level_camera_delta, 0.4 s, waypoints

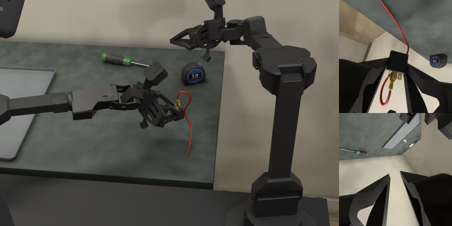R -6 772 1197, -88 31 37, -47 -35 -81, 20. L -8 936 1107, 76 54 36, -43 1 90, 27. Camera 1054, -2 65 76, 100 3 0

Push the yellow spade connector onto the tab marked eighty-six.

R500501500500500500500 L496572500498498508496
